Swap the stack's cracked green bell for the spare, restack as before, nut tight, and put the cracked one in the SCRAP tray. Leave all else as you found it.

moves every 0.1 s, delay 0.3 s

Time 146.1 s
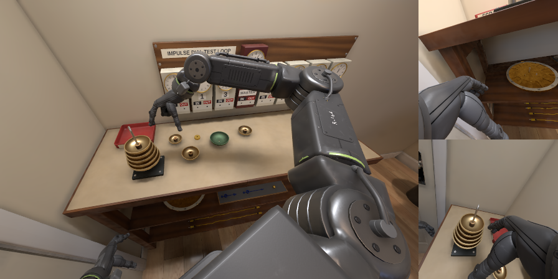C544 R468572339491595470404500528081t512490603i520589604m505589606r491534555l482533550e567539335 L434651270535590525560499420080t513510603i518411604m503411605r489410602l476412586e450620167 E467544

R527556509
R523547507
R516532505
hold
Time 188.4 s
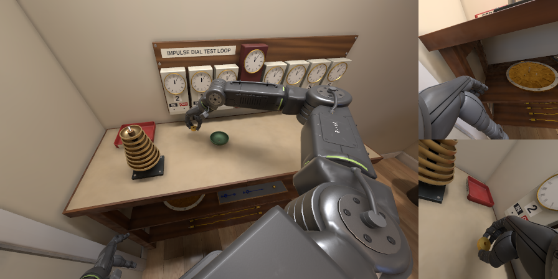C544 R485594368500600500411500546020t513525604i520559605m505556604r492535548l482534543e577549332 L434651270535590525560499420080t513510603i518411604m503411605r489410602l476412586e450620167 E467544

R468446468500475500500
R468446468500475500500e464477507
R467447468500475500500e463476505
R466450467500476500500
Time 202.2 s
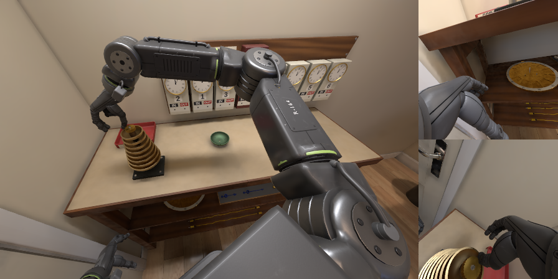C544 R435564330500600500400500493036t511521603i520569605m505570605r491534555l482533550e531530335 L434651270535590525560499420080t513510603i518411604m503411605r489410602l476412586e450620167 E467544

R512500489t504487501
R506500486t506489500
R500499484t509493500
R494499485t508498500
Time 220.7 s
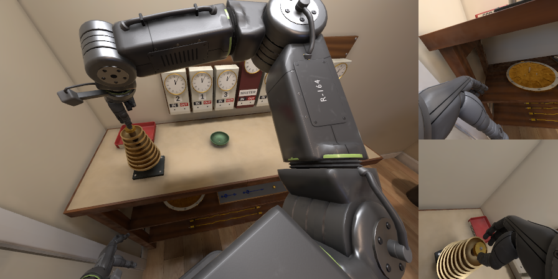C544 R445559328500600500433501574024t512520604i520559606m503555604r492535549l482533545e535510326 L434651270535590525560499420080t513510603i518411604m503411605r489410602l476412586e450620167 E467544

R501499499r500500502
Rt500501500m500501500r500500502l500500501
hold
hold
R501500499500482500500t500495500i500505500m500505500
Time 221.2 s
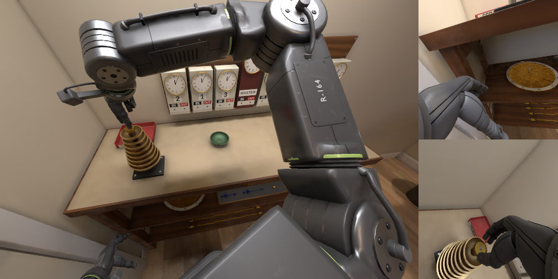C544 R445559328500600500433501574025t513521605i520558606m505557605r492534554l482533549e535510326 L434651270535590525560499420080t513510603i518411604m503411605r489410602l476412586e450620167 E467544

R502500500500464500500t500492500i500508500m500508500
R502500500500450500500
R502499501500444501500e518534519
R501499501500441501500
R501500500500444502500
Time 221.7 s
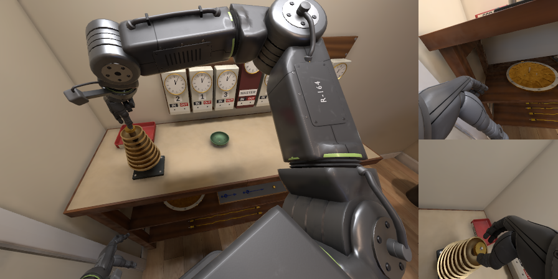C544 R445559328501600499422501563033t513517604i520562606m505562605r492534555l482533550e537512328 L434651270535590525560499420080t513510603i518411604m503411605r489410602l476412586e450620167 E467544

R500504500500459502500
R500510500500476502500
R501514499
R501515499
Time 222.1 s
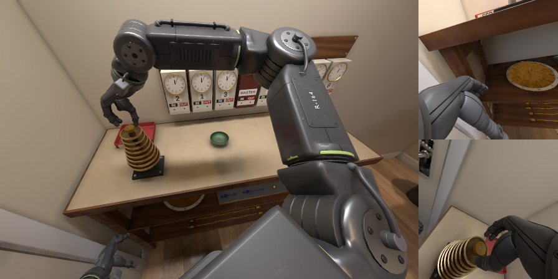C544 R445558328502600500400502506040t513513604i520566606m505566605r492534555l482533550e541523334 L434651270535590525560499420080t513510603i518411604m503411605r489410602l476412586e450620167 E467544

R501511499
hold
hold
hold
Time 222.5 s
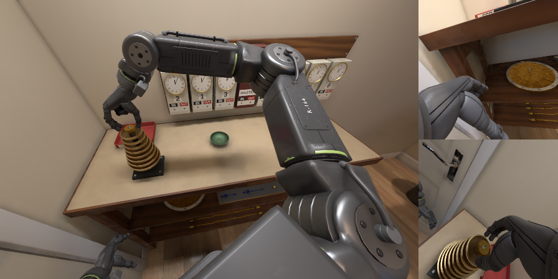C544 R445562328500600500401500485040t513513604i520566606m505566605r492534555l482533550e541529336 L434651269535590525560499420080t513510603i518411604m503411605r489410602l476412586e450620167 E467544

hold
Rt500504500i500497500m500498500
Rt500509500i500491500m500492500
Rt500513500i500487500m500488500
Rt500511500i500487500m500488500
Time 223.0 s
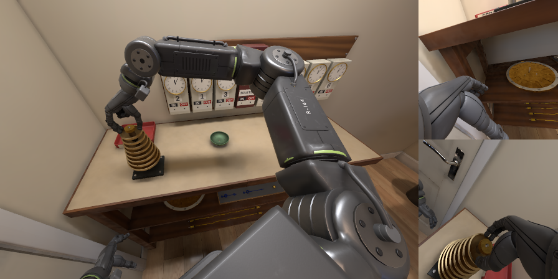C544 R445564328500600500401500485040t513513604i520566606m505566605r492534555l482533550e541530336 L434651270535590525560499420080t513510603i518411604m503411605r489410602l476412586e450620167 E467544

Rt500510500i500495500m500491500
Rt501514495i499492497m500494497r500500499l500500499
Rt504530486i498485493m500487492r500500497l500500498
Rt506540477i497479490m499481489l501500498
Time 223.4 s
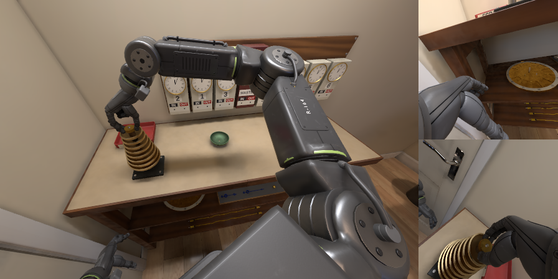C544 R445564328500600500401500485022t512522605i520556606m505557606r492534555l482533550e541530336 L434651270535590525560499420080t513510603i518411604m503411605r489410602l476412586e450620167 E467544

R501499499500501500500t505538478l501501498
R501499499500507500500t505539478i496477491m500480491r500500498l501501498e502492498
R500499499501513500500r500500498
R500498499501518500500r500500498l500500498
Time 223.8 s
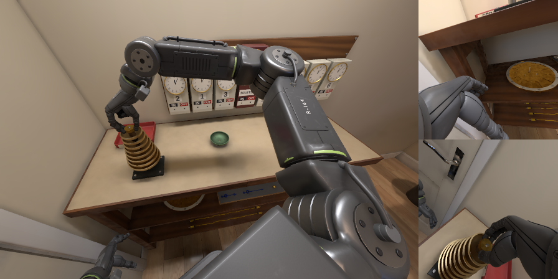C544 R445564328500600500401500485019t513524604i521555605m504556605r492534553l482533548e541530336 L434651269535590525560499420080t513510603i518411604m503411605r489410602l476412586e450620167 E467544

R499499499500521500500i490484492m505480490r500500498l500500498
R499498499500522500500i490483492r500500498
R499499499500522500500i491480490r500501498l500500498
R499499501500523500500
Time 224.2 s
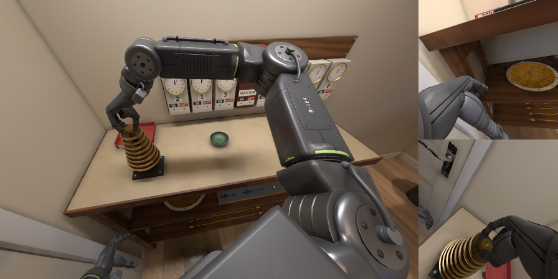C544 R445565328500600500400500496013t511526603i527549604m499554604r492534551l482534546e542527336 L434651270535590525560499420080t513510603i518411604m503411605r489410602l476412586e450620167 E467544

R499499502500523500500t512537479i493481491m498475488r500501499l500501499e497483492
R500499504501523500500t516537479i496483492m498474487r500501499
R501498507501522501500t520538478i498486494
R501498507501519501500
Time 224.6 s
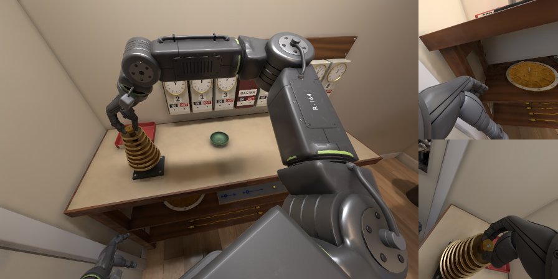C544 R445565327501600500402501519016t505526603i521550604m506559606r492534548l482534544e542523335 L434651270535590525560499420080t513510603i518411604m503411605r489410602l476412586e450620168 E467544

R502498506500515500500t521538477m497474486r499501499l500501499
R502498505500512500500t521539477i495486493
R502498505500510500500
R502498505501509500500t521539476
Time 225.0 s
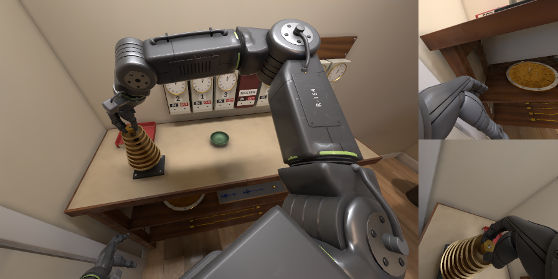C544 R445564328500600500409500540014t503526603i522547604m506559606r492535548l482535543e541518333 L434651270535590525560499420080t513510603i518411604m503411605r489410602l476412586e450620168 E467544

R503499506501509500500
R503499506500509500500t511538479i497483492m500477489
R506498506500509500500t496518488i498482491m500476489
R508497500500509500500t494510495m501482492
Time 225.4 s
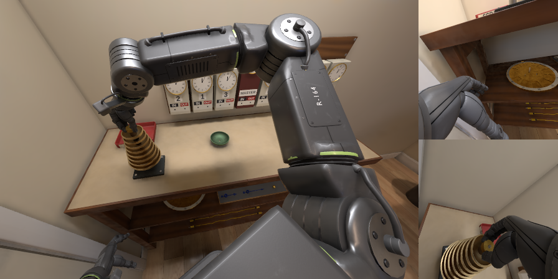C544 R445564327500600500413500550016t507525603i520550605m504559606r491536547l482535542e540517332 L434651270535590525560499420080t513510603i518411604m503411605r489410602l476412586e450620168 E467544

R507497496500508500500t494511494i498480491
R506498495500507499500i497479491
Ri498479491
Rt492508495i497480492m497486493
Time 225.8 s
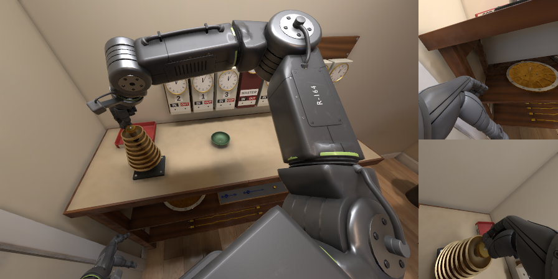C544 R445564328500600500418500558000t525551593i518550604m505548603r491536547l482535542e540515329 L435651269535590525560498420080t513510603i518411604m503411605r489410602l476412586e452620166 E467544

Rt491505498i497482493m497487494
R505499493500500500500t491500500i498485494m497490495r500501499l500500499
Rt490477509i500498500m497501501r501500500l500499500
Rt489480509m497497501r501498508l501497507
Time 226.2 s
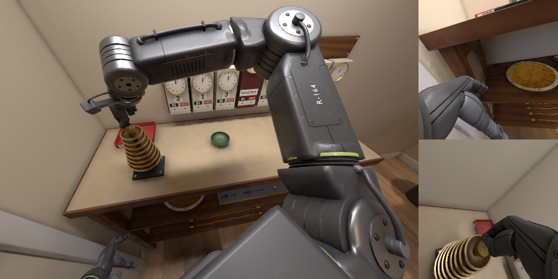C544 R445564328500600500422500562000t525551594i519550605m508549604r491536547l482535542e539514328 L435651269535590525560498420080t513510603i518411604m503411605r489410602l476412586e452620165 E467544

Rt488481509i500496500m498495500
Rt489478510i500493498m498492498
Rt486476509i500491498m499489497r500499502
R504505499t486474508i499490497m500488496r499500501l500500501
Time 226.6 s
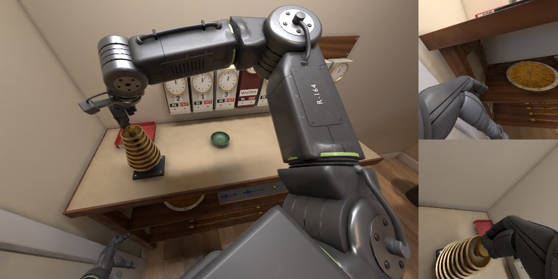C544 R445563328500600500422500563000t523547596i520553607m506554607r492535548l482534544e538514329 L435651269535590525560499420080t513510603i518411604m503411605r489410602l476412586e451620166 E467544

Rt485472508i498490497m500487495
R502500500500500500500t484470507i498490497m500486494r500500501
Rt483468505i499495498m500486493
Rt484467503i499498499m500486493
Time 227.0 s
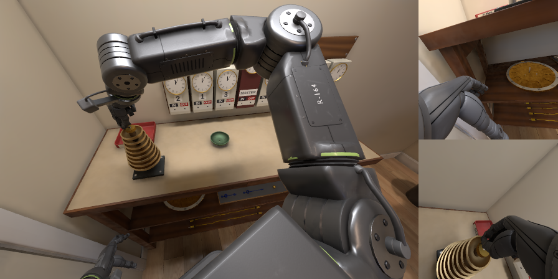C544 R444562328499600500422499563000t519544599i521551607m504554608r492534555l482532549e538514329 L435651269535590525560499420080t513510603i518411604m503411605r489410602l476412586e451620167 E467544

Rt485468502m500489494
Rt485468501i499501500m500490494
R507503499t485464500i500504500m500494495
R508501499t485458498i500510500m501501495
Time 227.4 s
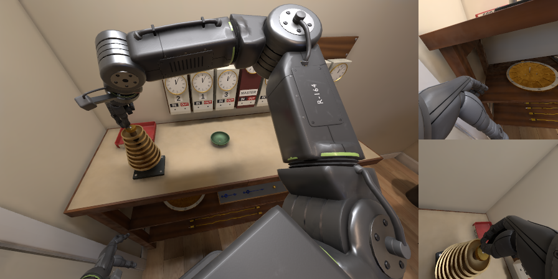C544 R443561329498600500422498563000t515538603i520547605m504548606r492534555l482532550e538514329 L435651270535590525560499420080t513510603i518411604m503411605r489410602l476412586e451620167 E467544

R508498498i500510500m501505496
R506497500t491471497m501511502
R500493500t507510501m500510504
Rt511521502
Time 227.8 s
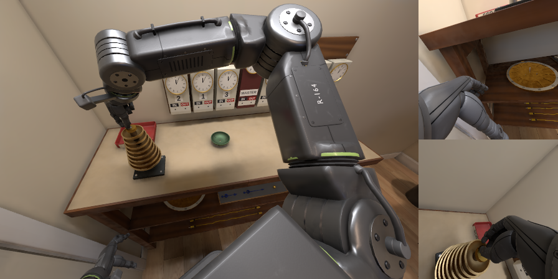C544 R444561329499600500422499563012t510524605i520551605m505545602r492534555l482532550e538514329 L435651270535590525560499420080t513510603i518411604m503411605r489410602l476412586e451620167 E467544

Rt510521501m500503502
R501498499
Rt502505500
hold
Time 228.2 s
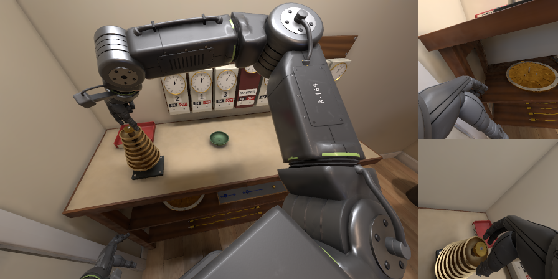C544 R444560328499600500422499563036t507509605i520558605m505557604r492534555l482532550e537514329 L434651270535590525560499420080t513510603i518411604m503411605r489410602l476412586e450620167 E467544

hold
hold
R501499499500485500500t500499500i500501500m500501500
R502498498500469500500t500493500i500507500m500507500
R502497499500457500500i500507500m500508500
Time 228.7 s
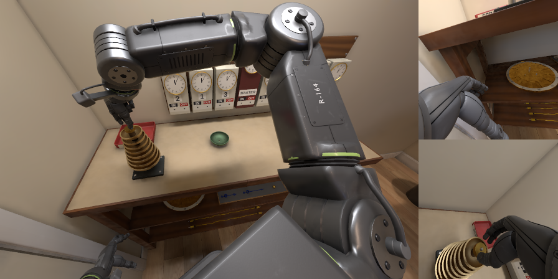C544 R444560328499600500422499563025t512520605i520558605m506558605r492534555l482532550e537513329 L434651270535590525560499420080t513510603i518411604m503411605r489410602l476412586e450620167 E467544

R502497500500453500500t500494500e511527514
R502497500500451500500
R502498499500453500500i500501500
R501503499500465501500
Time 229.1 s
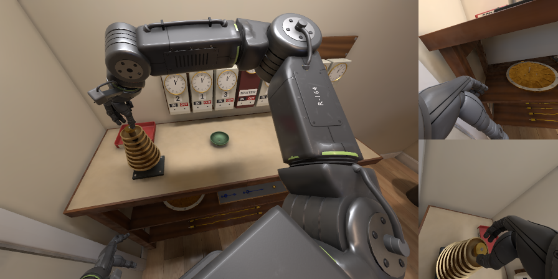C544 R444559328500600500409500541035t512516605i520563605m506563605r492534555l482532550e540518332 L434651270535590525560499420080t513510603i518411604m503411605r489410602l476412586e450620167 E467544

R501509499
R501514499
R501514499501497500500
R501511499
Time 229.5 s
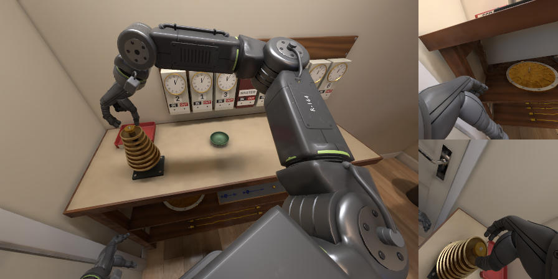C544 R444559328500600500400500492040t512513605i520565605m506566605r492534555l482532550e541527335 L434651270535590525560499420080t513510603i518411604m503411605r489410602l476412586e450620167 E467544

hold
R501502499500500500500
hold
hold
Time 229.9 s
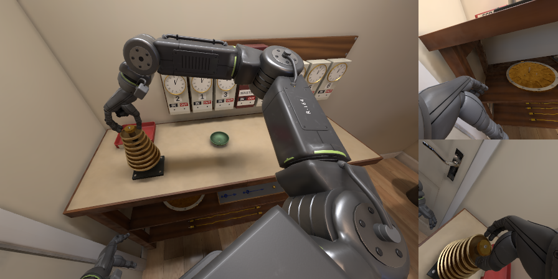C544 R445563328500600500401500485040t512513605i520566605m506566605r492534555l482532550e541530336 L434651269535590525560499420080t513510603i518411604m503411605r489410602l476412586e450620167 E467544

Rt500504500i500497500m500497500
Rt500509500i500492500m500491500
Rt500513500i500488500m500488500
Rt500512500i500488500m500487500
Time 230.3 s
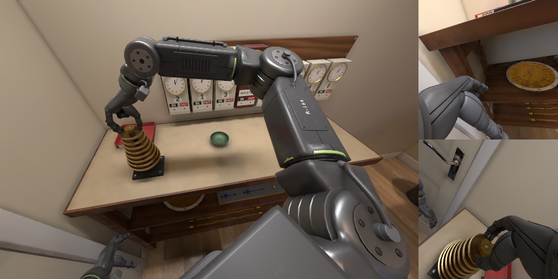C544 R445564328500600500401500485040t512513605i520565605m506566605r492534555l482532550e541530336 L434651270535590525560499420080t513510603i518411604m503411605r489410602l476412586e450620167 E467544

Rt500507500i500493500m500494500
Rt502516495i499495498m499493496r500500499l500501499
Rt504531485i498488494m499486491r500500497l500500498
R501500499t506541476i497482491m499480488l501500498
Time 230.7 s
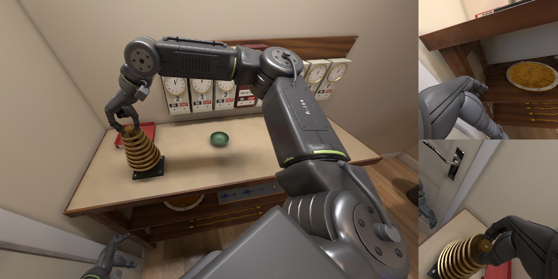C544 R445564328500600500401500485022t512521606i520556606m506557607r492534555l482532550e541530336 L434651270535590525560499420080t513510603i518411604m503411605r489410602l476412586e450620167 E467544

R500499499500501500500t506539478i497482492m499480490l501500498
R500499499500507500500t506539478i497479492m498478489r500500498l501501498e502493498
R500499498500513500500r500500498
R500499499500519500500t507539478r500500498l500500498
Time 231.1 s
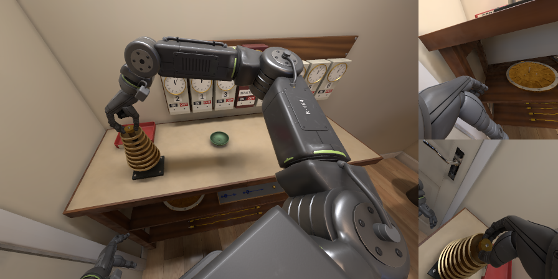C544 R445564328500600500401500485019t512524604i520555605m508557605r492534553l482533548e541530336 L434651269535590525560499420080t513510603i518411604m503411605r489410602l476412586e450620167 E467544

R499499499500521501500
R499498498500522501500m505483492r500500498l500500498
R499498498501522500500
R499499498500522500500t510539478i492481492m505482491r500501498e498484493
